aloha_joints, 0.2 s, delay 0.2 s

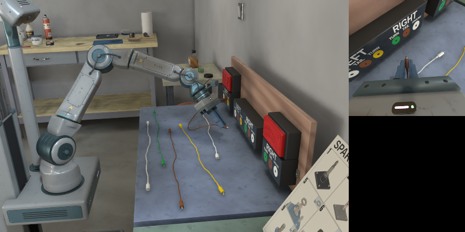R joints -48 35 -53 89 -1 36 46, 699 25 76, 53 -40 -75, -60 -80 0, 10. Torso joints 280. Base. Camera 457 -1149 589, 5 93 -37, 100 -6 -4
[-0.834, 0.617, -0.931, 1.550, -0.012, 0.636, 0.797, 0.09, 0.280, 0.000, 0.000, 0.000]

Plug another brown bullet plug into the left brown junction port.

[-0.794, 0.497, -0.764, 1.614, -0.018, 0.513, 0.557, 0.00, 0.280, 0.000, 0.000, 0.000]
